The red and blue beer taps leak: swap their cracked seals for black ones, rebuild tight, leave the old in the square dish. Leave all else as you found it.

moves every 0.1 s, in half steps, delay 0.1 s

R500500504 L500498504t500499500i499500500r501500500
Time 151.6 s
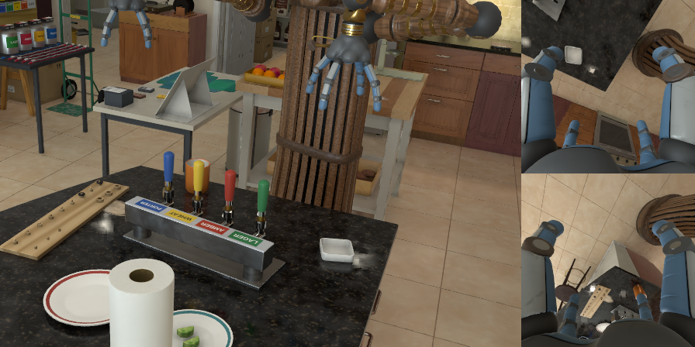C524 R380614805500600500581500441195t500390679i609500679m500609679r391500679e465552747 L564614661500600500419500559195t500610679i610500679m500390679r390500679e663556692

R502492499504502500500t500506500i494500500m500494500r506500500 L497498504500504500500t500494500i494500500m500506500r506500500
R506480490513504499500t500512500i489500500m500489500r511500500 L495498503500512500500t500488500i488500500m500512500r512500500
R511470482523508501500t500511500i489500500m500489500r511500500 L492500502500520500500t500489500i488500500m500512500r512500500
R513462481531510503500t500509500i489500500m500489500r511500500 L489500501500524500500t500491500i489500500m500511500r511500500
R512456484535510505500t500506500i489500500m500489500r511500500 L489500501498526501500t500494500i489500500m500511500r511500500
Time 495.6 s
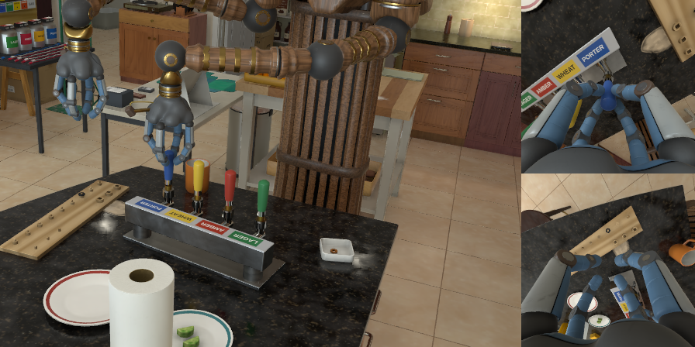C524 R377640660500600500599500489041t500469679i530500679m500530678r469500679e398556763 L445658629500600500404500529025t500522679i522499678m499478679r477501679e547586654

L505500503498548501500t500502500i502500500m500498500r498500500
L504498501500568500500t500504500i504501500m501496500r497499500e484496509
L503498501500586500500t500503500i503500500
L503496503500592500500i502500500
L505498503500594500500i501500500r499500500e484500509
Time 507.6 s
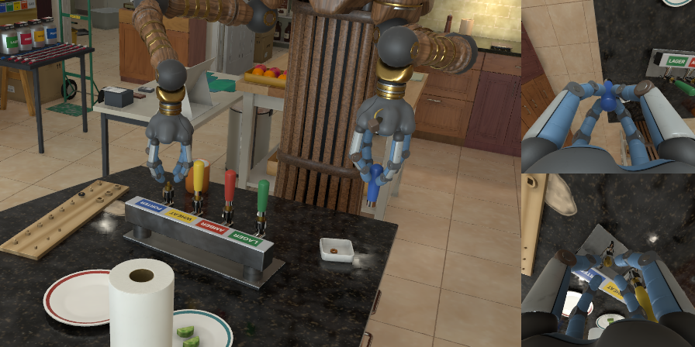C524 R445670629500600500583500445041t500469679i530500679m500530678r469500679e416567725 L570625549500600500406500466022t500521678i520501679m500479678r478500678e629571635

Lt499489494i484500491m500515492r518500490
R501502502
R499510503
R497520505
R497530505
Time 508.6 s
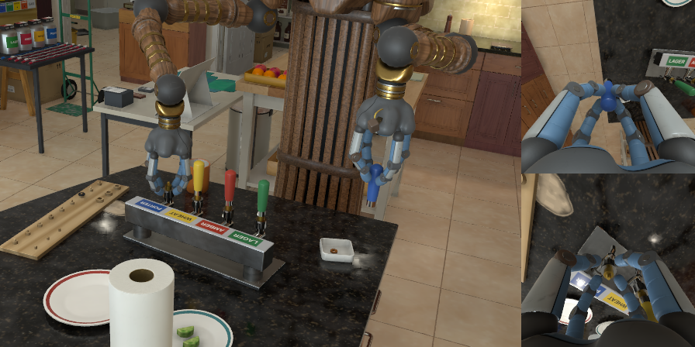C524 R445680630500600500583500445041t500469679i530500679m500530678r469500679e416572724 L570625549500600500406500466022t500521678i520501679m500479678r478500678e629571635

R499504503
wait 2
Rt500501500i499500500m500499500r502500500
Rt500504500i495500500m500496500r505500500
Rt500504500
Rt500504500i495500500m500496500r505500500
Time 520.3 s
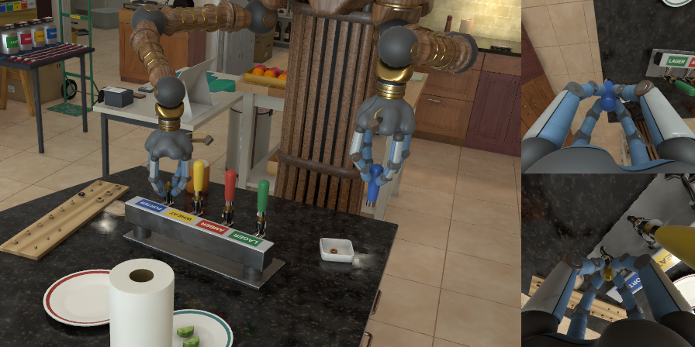C524 R445681629501600500455500411025t500478679i522500678m500523679r478500678e414583727 L570625549500600500406500466022t500521678i520501679m500479679r478500678e629570635

R499498503500410500500 Lt499489494
R499498503499442503500 Lt499489494
Lt499489494
R499498503500498500500 Lt499489494
Lt499489494
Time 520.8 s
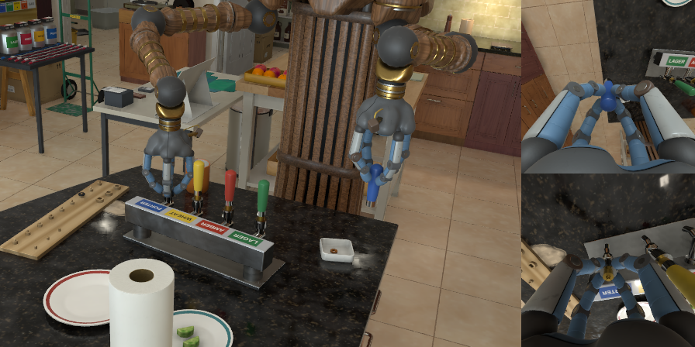C524 R445681629500600500506500400025t500478679i522500678m500523679r477500678e414584727 L570625549500600500406500466022t500521678i520501679m500479679r478500678e629570635

Lt499489494
Rt500511494i487497493m500486493r512502494 Lt499489494i485500492
R499498503498502501500t500504498i495499498m500495498r505501498 Lt499489494
R499498503498506501500t500499500i501500500m500501500r499500500 Lt499489494
R499498503500510500500t500499500i501500500m500501500r499500500 Lt499489494
R499500503500514500500t500498500i501500500m500502500r498500500 Lt499489494
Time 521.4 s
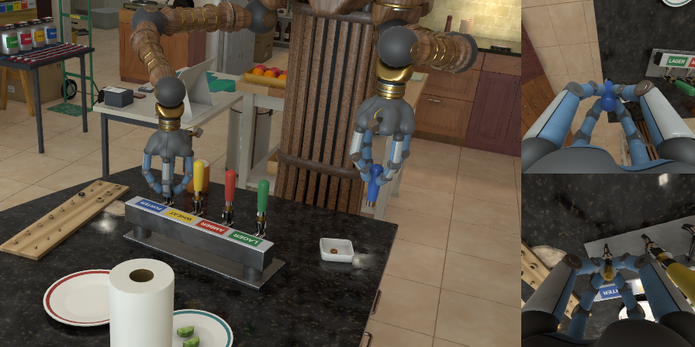C524 R445681629500600500503500400028t500477680i524500679m501524679r476500678e414584727 L570625549500600500406500466022t500521678i520500679m500479679r478500678e629570635

R499500504500528500500i501500499m499502499r498500499 Lt499489494
R499500504500546500500t500495500i504501500m499505500r495500500 Lt499489494
R501498502500566500500t500495499i505501499m499505499 Lt499489494
R501498502500584500500i505501500m500503500r498500501 Lt499489494
R501498504500592500500i501500500m500500501 Lt499489494
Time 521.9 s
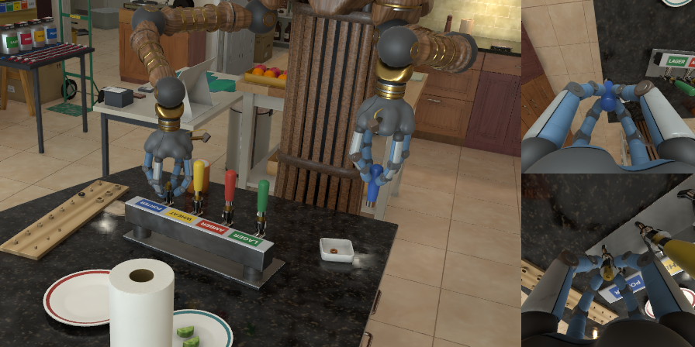C524 R445681629500600500460500408038t500471679i529500678m500529678r472500678e414583727 L570625549500600500406500466022t500521678i520500679m500479679r478500678e629570635

R499498504498594501500m500499501r500500501 Lt499489494
R501496502498594501500t500501500m500499500 Lt499489494m500516491
R501498502500594500500 Lt499489494
R501498504500594500500 Lt499489494
R499498504500594500500 Lt499489494
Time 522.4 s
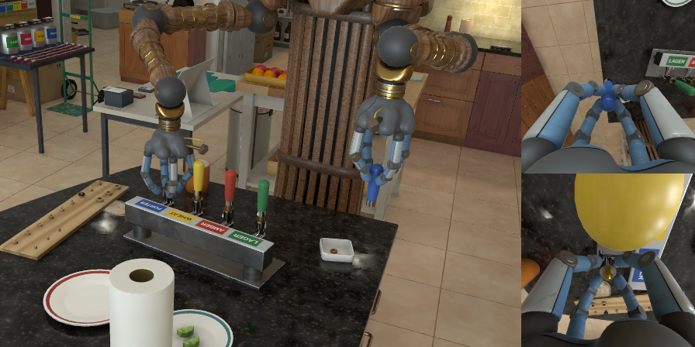C524 R445681629500600500403500475038t500471679i529500678m500529679r471500679e415582726 L570625549500600500406500466022t500521678i520500679m500479679r478500678e629570635

R499498504500594500500 Lt499489494
R499500504498594501500 Lt499489494
R499498503498594501500 Lt498489494
R499498503500592500500 Lt498488494
R501498502500592500500 Lt498488494
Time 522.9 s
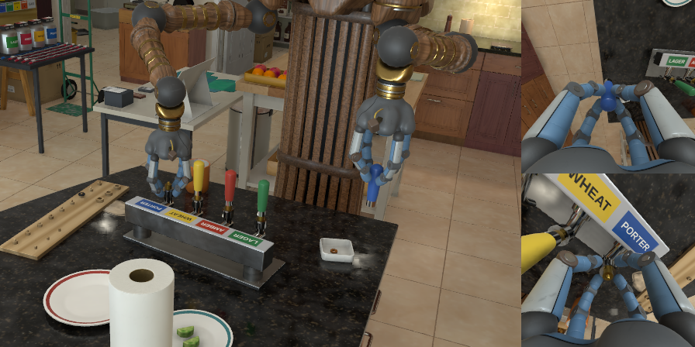C524 R445681629500600500421500561037t500472679i529500678m500529679r471500679e415580726 L570625549500600500406500466022t500521678i520500679m500479679r478500678e629570635

R501498502498594501500 Lt498489494
R501498504498594501500 Lt498489494
R499498504500594500500 Lt498488494
R499498504500594500500 Lt498488494
R499498503500594500500 Lt498488494
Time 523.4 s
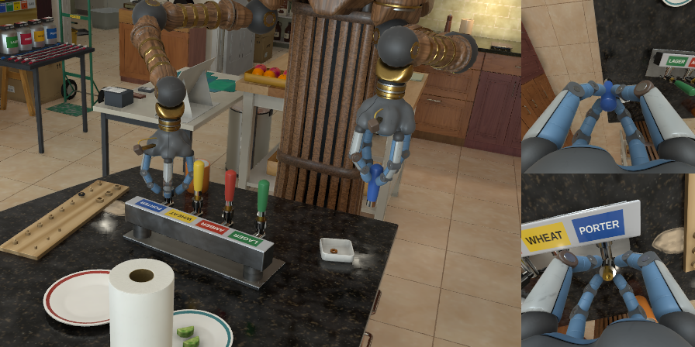C524 R445681629500600500499500600037t500472679i529500678m500529679r471500679e415579726 L570625549500600500406500466022t500521678i520500679m500479679r478500678e629570635

R501498502500594500500 Lt498488494
R501498502500594500500 Lt498488494
R501498504498592501500 Lt498488494i485501492
R499498504498592501500e511486488 Lt498488494
R499498504500594500500 Lt498488494
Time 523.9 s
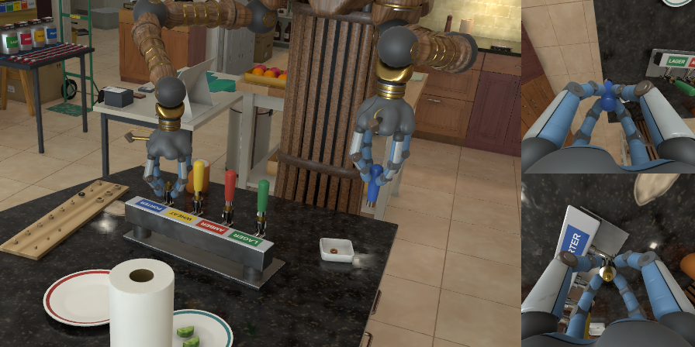C524 R445681629500600500577500563037t500472679i529500678m500529679r471500679e416576725 L570625549500600500406500466022t500521678i520501679m500479679r478500678e629570635

R501496502499594498500 Lt498488493
R501496502500594500500 Lt498488493
R499500504500594500500 Lt498488493
R499500503500594500500 Lt498489494
R499498503500594500500 Lt498489494
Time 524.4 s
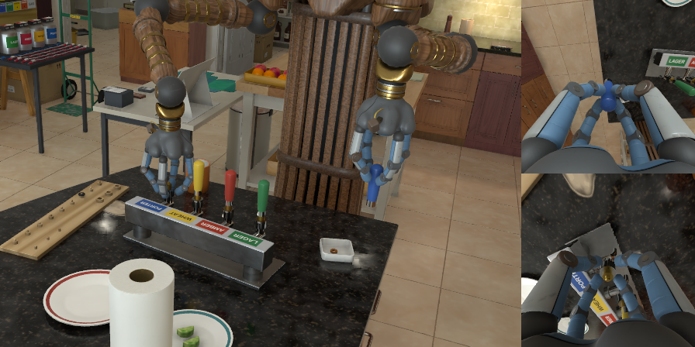C524 R445681629500600500598500478037t500472679i529500678m500529679r471500679e417571724 L570625549500600500406500466022t500521678i520501679m500479679r478500678e629570635

R501498504500592500500e519478481 Lt498488494
R501498504500586500500e523470480 Lt498488494m499516492
R501496502500554500500 Lt498488494
Lt498488494
Lt498488493
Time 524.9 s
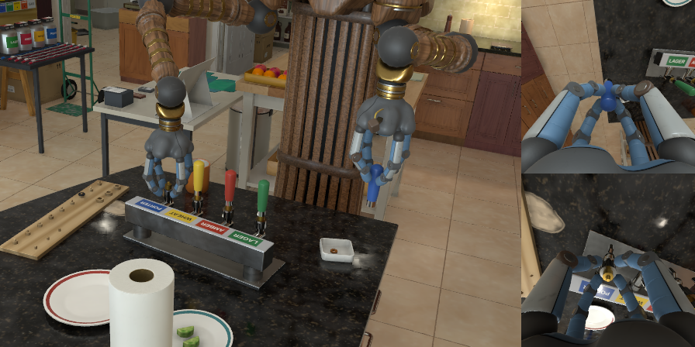C524 R445681629500600500561500421037t500472679i529500678m500529679r471500679e420564721 L570625549500600500406500466022t500521678i520501679m500479679r478500678e629570635

Lt498488493
Rt500502500i498500500m500497500r504500499 Lt498488493i485500492
R499498504500498500500t500505500i496500500m500495500r506500499 Lt498489494
R499498504500494500500 Lt498489494
R499498503500490500500t500505500i496500500m500495500r504500500 Lt498489494i485501492m500516491
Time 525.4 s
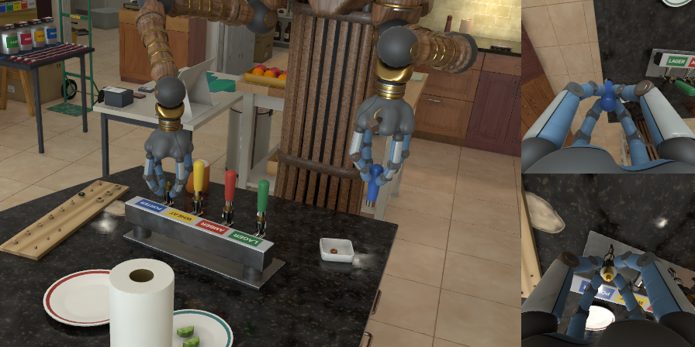C524 R445681629500600500563500422031t500475679i527500679m500526679r475500679e420565721 L570625549500600500406500466022t500521678i520500679m500479679r478500678e629570635

R499498503500484500500t500505500i496500500m500499500r499500500 Lt498489494
R501498504497470499500t500499500i496500500m500500499r499500500 Lt498489494
R501498504497452499500t500503498i496500498m500494497r505500498 Lt498489494
R501500502500430500500t500507496i491499495m500487494r513500494e485558507 Lt498489494
R499500503500412500500t500513493i486499491m500481491r519501490e474596517 Lt498488494
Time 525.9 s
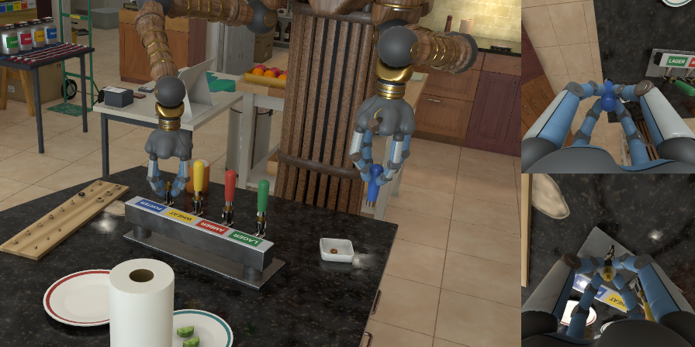C524 R445681629500600500584500445028t500477679i523501679m500524679r476500679e419566722 L570625549500600500406500466022t500521678i520500679m500479679r478500678e629570635

R499498503500406500500i485499491r519501490e483584512 Lt498488494
R499498504500406500500i486500492m500484492r518501491 Lt498488494
R499498504498406501500r517500491 Lt498488493
R499496504498406501500 Lt498488493
R499496504500406500500i486499493 Lt498488493
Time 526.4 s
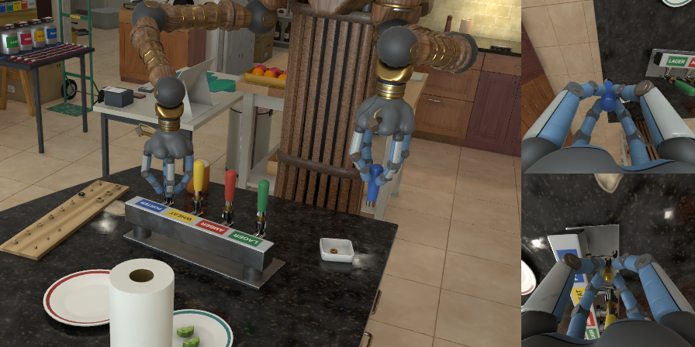C524 R445681629501600500595500531025t500478678i522500677m500523678r477500678e415580726 L570625549500600500406500466022t500521678i520500679m500479679r478500678e629570635

R499498503500406500500 Lt498489494
R499498504500406500500 Lt498489494
R499496504498406501500 Lt498489494
R499498504498406501500 Lt498489494
R499498504500406500500 Lt498488494
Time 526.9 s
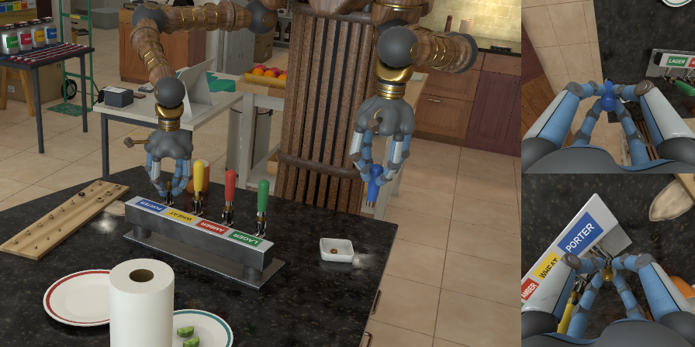C524 R445681629501600500534500594025t500478678i522500678m500523678r477500678e414581726 L570625549500600500406500466022t500521678i520500679m500479679r478500678e629570635

R499496504500406500500 Lt498488494
R499498504500406500500 Lt498489494
R499498504500406500500 Lt498488493
R499496504498406501500 Lt498488493i485500492
R499496504498406501500 Lt498488493
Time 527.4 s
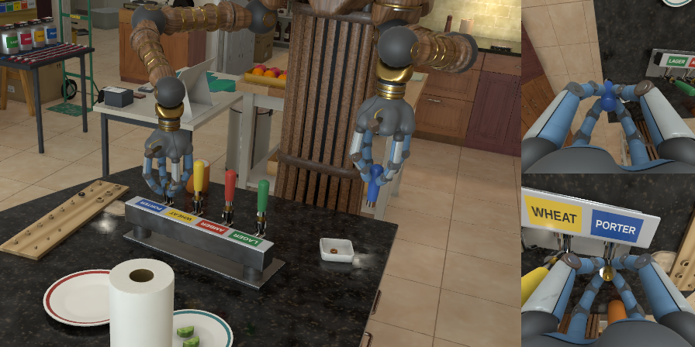C524 R445681629500600500447500585025t500477678i523500678m500522678r477500678e414582726 L570625549500600500406500466022t500521678i520500679m500479679r478500678e629570635

R499498504500406500500 Lt498489494
R499498504500406500500 Lt498489494m499516491
R499496504500406500500 Lt498489494
R499496504500406500500 Lt498489494
R499498503500406500500m498485492 Lt498489494
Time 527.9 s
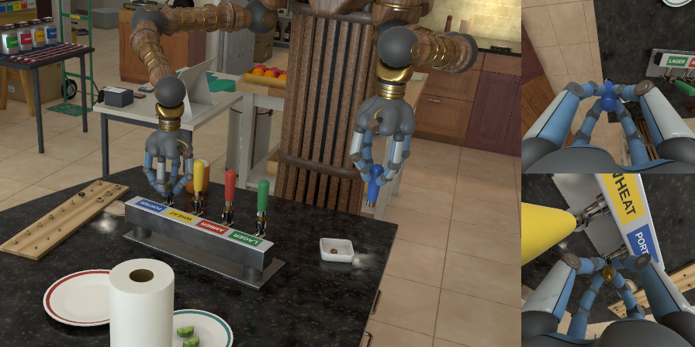C524 R445681629500600500401500511025t500477678i523500678m501522678r478500678e414583727 L570625549500600500406500466022t500521678i520500679m500479678r478500678e629570635

R499498504500406500500 Lt498489494
R499496504500406500500 Lt498489494
R499498504500406500500 Lt498489494
R499498504500408500500 Lt498489494
R499496504500408500500 Lt498489494
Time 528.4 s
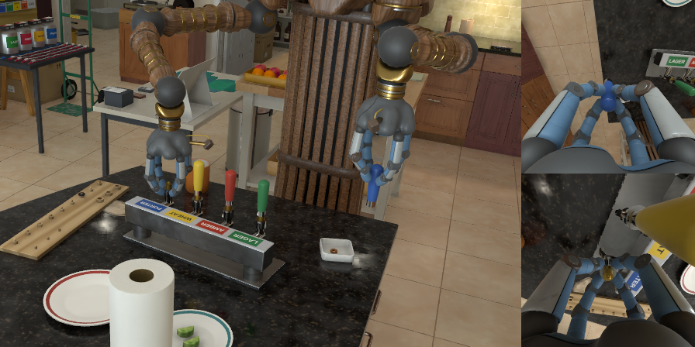C524 R445681629500600500430500429025t500478678i523500678m500522678r478500678e414584727 L570625549500600500406500466022t500521678i520500679m500479678r478500678e629570635

R499498504500406500500 Lt498489494
R499498504500406500500 Lt498489494
R499496504500418500500 Lt498489494
R499498504500454500500 Lt498489494i485501492
R499498503500486500500i486498492r517499491 Lt498489494
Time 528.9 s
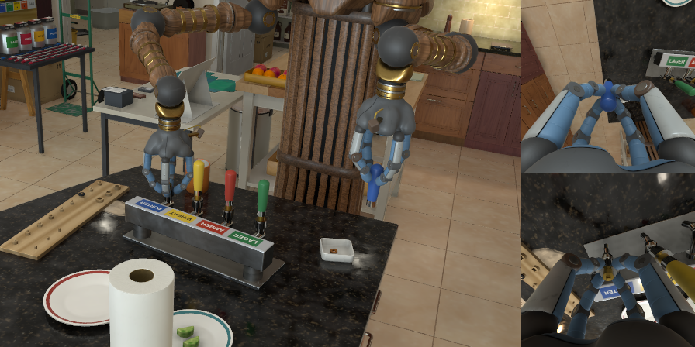C524 R445681629500600500504500400025t500478678i523500678m500523678r478500678e414585727 L570625549500600500406500466022t500521678i520500679m500479678r478500678e629570635

Lt498489494
Lt498489494
R499498504500502500500t500508496i490499496m499490496r511500495 Lt498489494
R499498504500504500500t500502499i498500499m500498499r503500499 Lt498489494
R499498504500508500500t500499500i501500500m500501500r499500500 Lt498489494
R499498504500512500500t500498500i501500500m500501500r499500500 Lt498489494
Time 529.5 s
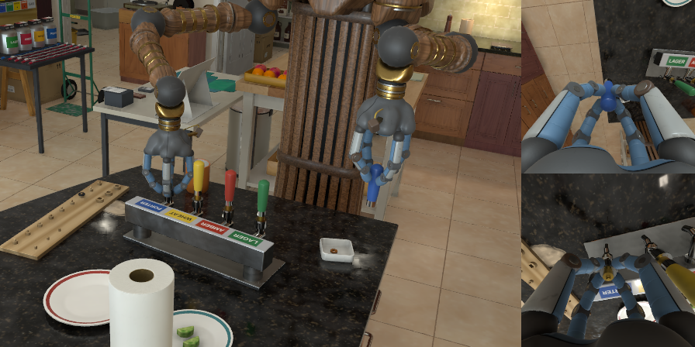C524 R445681629500600500505500400026t500477678i523500678m500523679r477500678e414585727 L570625549500600500406500466022t500521678i520500679m500479678r478500678e629570635

R499498503500518500500t500498500i502500500m499501500r498499500 Lt498489494
R499498503500532500500t500498500m499502500r498499500 Lt498489494
R499498504500552500500t500498499i502500499m499503499r497499499 Lt498489494
R501498504500572500500t500498500i502501499 Lt498489494
R501498502500586500500m500501500 Lt498489494
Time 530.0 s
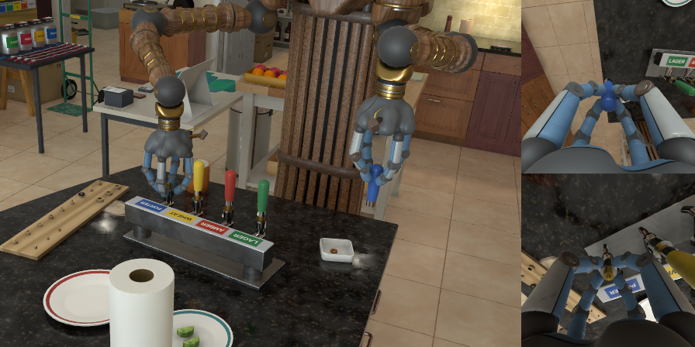C524 R445681629500600500477500403032t500474678i526500678m500526679r474500678e414584727 L570625549500600500406500466022t500521678i520500679m500479678r478500678e629570635

R501498502500594500500i501500500m500501500 Lt498489494
R499498503500594500500t500499500i500500501r499500501e505510496 Lt498489494
R499498503498594501500t500499500i501500501m500501500r499500501 Lt498489494m500516492
R499500504498594501500t500499500 Lt498489494
R501500504500594500500 Lt498489494
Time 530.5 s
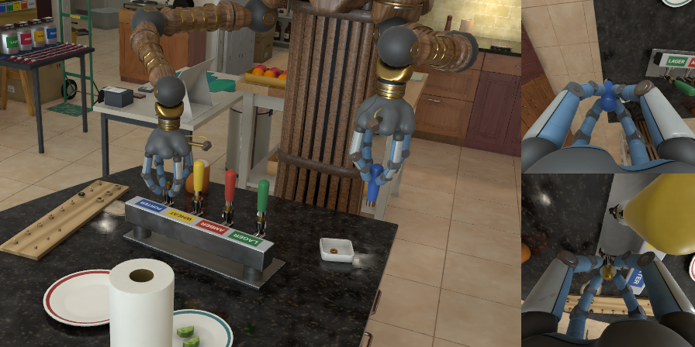C524 R445681629500600500411500455036t500472678i528500678m500528678r472500678e414584727 L570625549500600500406500466022t500521678i520500679m500479678r478500678e629569635

R499496503500594500500r499500500 Lt498489494
R501498502500594500500 Lt498489494
R501498504500594500500 Lt498489494
R499498504500592500500 Lt498489494
R499498504498592501500 Lt498489494
